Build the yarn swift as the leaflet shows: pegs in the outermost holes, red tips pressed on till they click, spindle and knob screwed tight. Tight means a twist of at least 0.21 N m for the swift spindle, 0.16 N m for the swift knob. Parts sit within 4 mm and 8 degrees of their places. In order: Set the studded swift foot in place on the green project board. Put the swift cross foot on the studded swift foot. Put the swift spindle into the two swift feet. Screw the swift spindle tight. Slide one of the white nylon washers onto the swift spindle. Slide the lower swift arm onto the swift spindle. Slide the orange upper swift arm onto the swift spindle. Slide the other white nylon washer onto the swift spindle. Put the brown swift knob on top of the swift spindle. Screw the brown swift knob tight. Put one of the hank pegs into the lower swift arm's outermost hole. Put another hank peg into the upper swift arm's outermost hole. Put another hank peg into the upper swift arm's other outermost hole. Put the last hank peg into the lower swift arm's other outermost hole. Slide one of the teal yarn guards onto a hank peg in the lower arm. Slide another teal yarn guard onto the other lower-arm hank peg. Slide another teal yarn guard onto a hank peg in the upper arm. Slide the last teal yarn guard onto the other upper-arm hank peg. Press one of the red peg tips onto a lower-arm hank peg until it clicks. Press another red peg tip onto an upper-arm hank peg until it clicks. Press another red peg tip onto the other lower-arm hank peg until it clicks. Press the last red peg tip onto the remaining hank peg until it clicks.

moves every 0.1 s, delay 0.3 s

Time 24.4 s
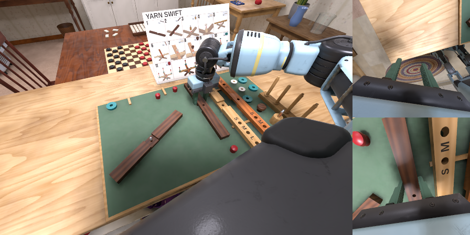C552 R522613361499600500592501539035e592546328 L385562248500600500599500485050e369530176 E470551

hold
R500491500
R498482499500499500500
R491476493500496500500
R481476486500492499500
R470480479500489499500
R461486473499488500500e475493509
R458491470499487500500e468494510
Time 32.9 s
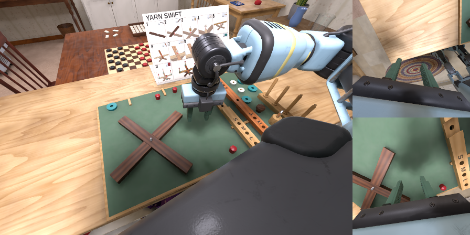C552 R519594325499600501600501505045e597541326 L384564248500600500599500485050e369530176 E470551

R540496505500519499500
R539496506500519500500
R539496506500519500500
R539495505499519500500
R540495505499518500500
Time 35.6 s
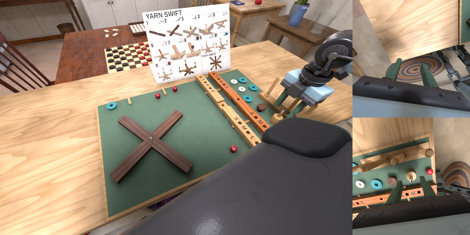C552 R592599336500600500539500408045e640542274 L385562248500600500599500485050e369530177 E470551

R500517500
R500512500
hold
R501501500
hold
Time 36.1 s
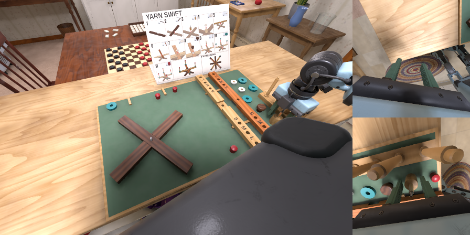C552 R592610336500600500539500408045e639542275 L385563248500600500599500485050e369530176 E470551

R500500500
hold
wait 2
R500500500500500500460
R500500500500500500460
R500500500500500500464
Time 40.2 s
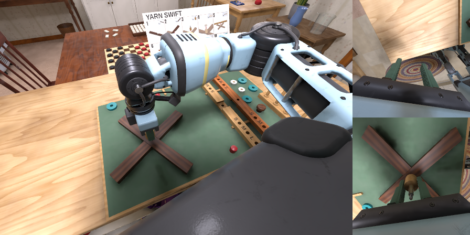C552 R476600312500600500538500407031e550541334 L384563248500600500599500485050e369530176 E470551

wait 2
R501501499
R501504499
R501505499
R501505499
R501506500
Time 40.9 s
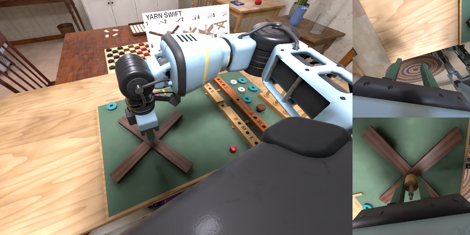C552 R476601312500600500538500407031e550542334 L384563248500600500599500485050e369530177 E470551

R500506500
R500505500
R500506500
R500500500
hold
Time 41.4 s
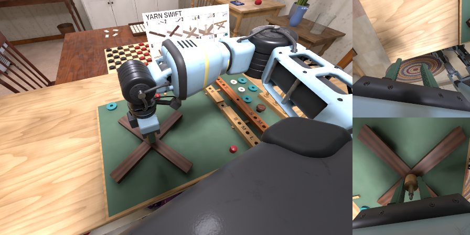C552 R476604312500600500538500407031e551543334 L384563248500600500599500485050e369530177 E470551

hold
hold
hold
hold
hold
R499500500
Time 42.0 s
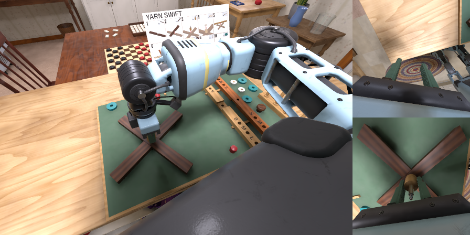C552 R476604312500600500538500407031e551543334 L384563248500600500599500485050e369530176 E470551

R499501500
R499501501
R499501501
R500501500
hold
R501501499
R501501500
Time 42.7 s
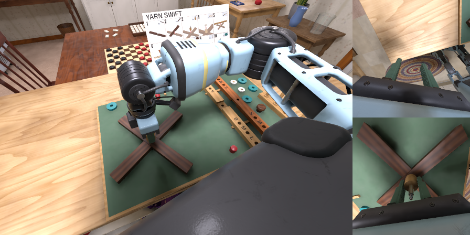C552 R476604312500600500538500407031e550544334 L384563248500600500599500485050e369530176 E470551

R502502500
hold
R502502500
hold
R501502500
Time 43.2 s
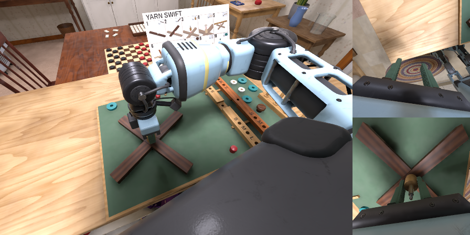C552 R476605312499600500538500407031e551544334 L384563248500600500599500485050e369530177 E470551

R500501500
R499501500
hold
R499501500
hold
hold
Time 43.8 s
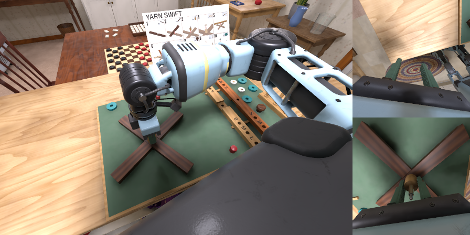C552 R476605312500600500538500407031e551544334 L384563248500600500599500485050e369530177 E470551

R499502500
R499503500
R499505500
hold
R499500500
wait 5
R499501500500523500500
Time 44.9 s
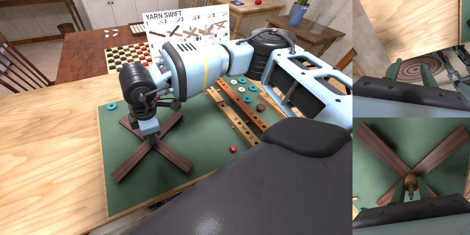C552 R476605312500600500538500407031e551544334 L384563248500600500599500485050e369530177 E470551

R499501500500546500500
R499501500500554501500
R499502500500555501500e501502500
R499502500500556500500
R499502500500556500500
R499502500500556501500
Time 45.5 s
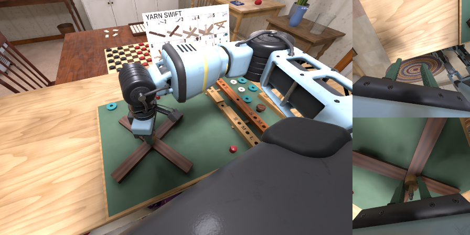C552 R476605312500600500475500403031e551546334 L384563248500600500599500485050e369530177 E470551

R499502500500555501500e501503500
R499502500500555500500
R499502500500556500500
R499502500500556501500
R499503500500552501515e501502500
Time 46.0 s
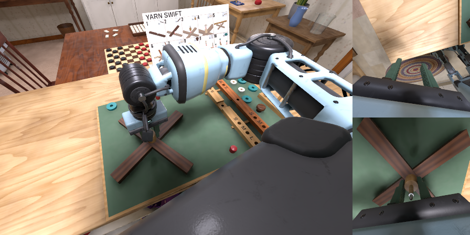C552 R476605312500600500404500473031e551547334 L384563248500600500599500485050e369530177 E470551

R499503500500533500500
hold
hold
hold
hold
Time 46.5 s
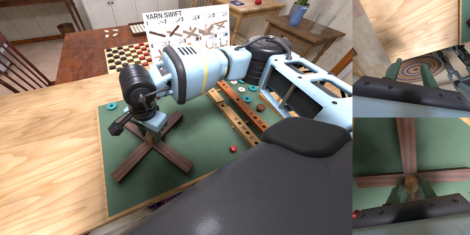C552 R476606312500600500414501551046e551548334 L384563248500600500599500485050e369530176 E470551

R500499500500477500500
R500499500500454500500
R500499500500447500500
R500499500500446500500
R500499500500446500500e502494501
R500499500500446500500
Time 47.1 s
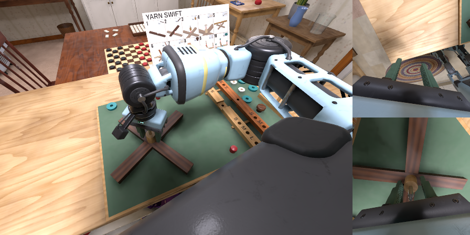C552 R476606312500600500400500510046e551548334 L384563248500600500599500485050e369530177 E470551

R500499500500446500500
R500500500500445500500
R500500500500445500500
R500500500500446500500e500495500
R500500500500446500500
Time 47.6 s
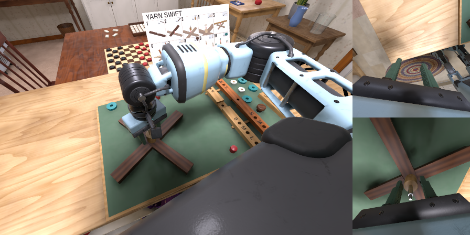C552 R476605312500600500440500420046e551546334 L384563248500600500599500485050e369530177 E470551

R500500500500446500500
R500500500500446500500
R500500500500445500500
R500500500500445500500e499497500
R500500500500446500500
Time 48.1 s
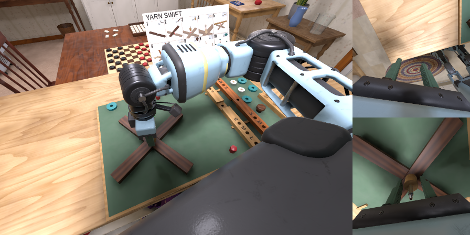C552 R476606312500600500537500407046e551545334 L384563248500600500599500485050e369530177 E470551

R500500500500446500500
R500500500500446500500
R500500500500446499500e498495500
R500500500500446499500
R500500500500445500500
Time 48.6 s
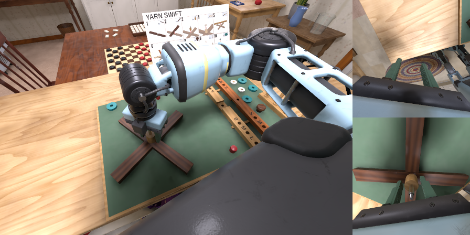C552 R476605312499600500599501485046e551544334 L384563248500600500599500485050e369530177 E470551

R500500500500445500500
R500500500500446500500
R500500500500446500500e500496500
R500500500500446500500
R500499500500449500500
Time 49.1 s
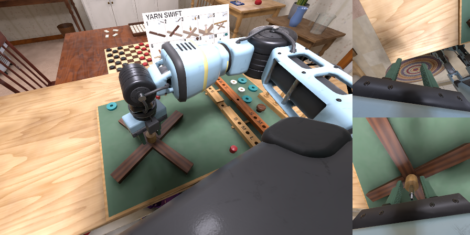C552 R476605312500600500564500577046e550543334 L384563248500600500599500485050e369530176 E470551

R500500500500468500500
hold
hold
R500500500500500500460
R500500500500500500460
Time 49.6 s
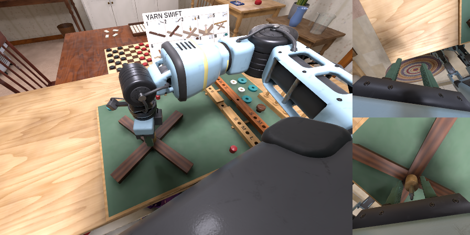C552 R476605312500600499490500599046e550542334 L384563248500600500599500485050e369530177 E470551

R500500500500500500460
hold
hold
hold
R500501500500523500500
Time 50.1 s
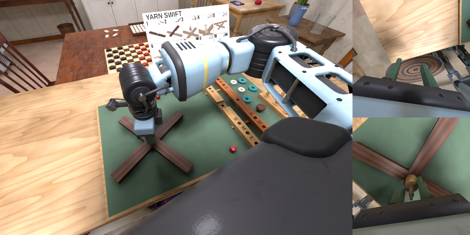C552 R476605312500600500490500599030e550542334 L384563248500600500599500485050e369530177 E470551

R500501500500546500500e500500500
R500502500500554500500
R500502500500552500500
R500502500500539500500
R500503499500526500500
R500503499500520500500
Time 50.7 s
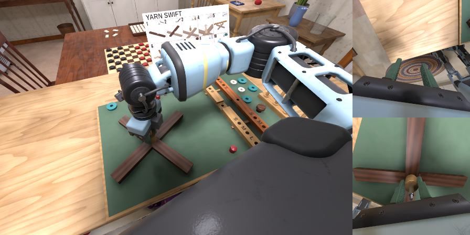C552 R476606312500600500551500586030e550543334 L384563248500600500599500485050e369530177 E470551

R500503499500518500500e499499500
R500503499500517500500
R500503499500520500500
R500503499500533500500
R500503499500544500500
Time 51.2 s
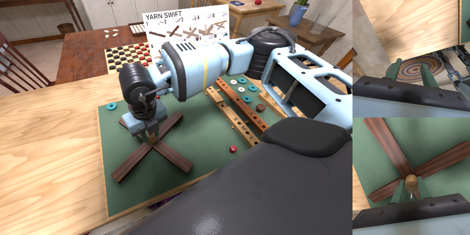C552 R476605312500600500585500553030e550543334 L384563248500600500599500485050e369530177 E470551

R500503499500538500500
R499503499500525500500
R499503499500519500500
R499503499500518500500e499499500
R499503499500518500500
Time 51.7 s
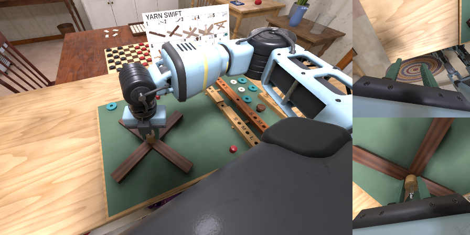C552 R476605312500600500600500494030e550544334 L384563248500600500599500485050e369530177 E470551

R499503499500520500500
R499503499500533501500
R499503499500544501500
R499503499500538500500
R498503499500525500500
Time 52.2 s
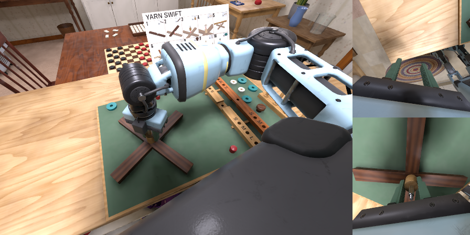C552 R476605312500600500590500457030e551544334 L384563248500600500599500485050e368530177 E470551

R498503499500519501500e500500500
R498503499500518501500
R498503500500518501500
R498503500500520501500
R498503500500533501500
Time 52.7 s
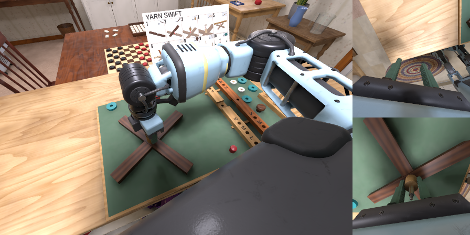C552 R476605312500600500552500415030e550545334 L384563248500600500599500485050e368530177 E470551

R498503500500544501500
R498503500500538501500e500501500
R498503500500526501500
R498503500500519501500
R498503500500518501500
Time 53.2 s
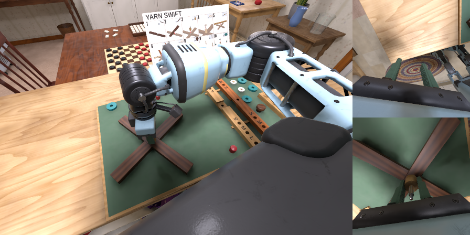C552 R476605312500600499496499400030e551546334 L384563248500600500599500485050e368530177 E470551

R498503501500518501500
R498503501500520501500
R498503501500533501500
R498503501501547501500
R498503501501553500500e500502500
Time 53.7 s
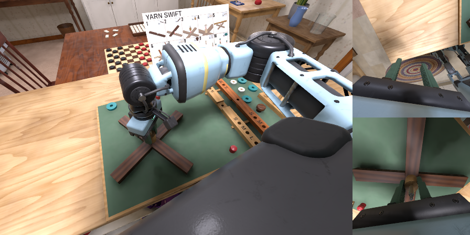C552 R476605312500600499460499408030e551546334 L384563248500600500599500485050e368530177 E470551

R499503501500552500500
R499503501500539501500
R499503501501526500500
R499503501500520500500
R499503501500518500500
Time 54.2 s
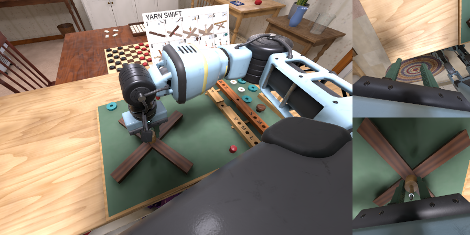C552 R476606312500600499404500471030e551548334 L384563248500600500599500485050e369530177 E470551

R499503501500518500500
R499503501500520500500
R500503501500533500500e501501500
R500503501500543500516
R500503501500530500500
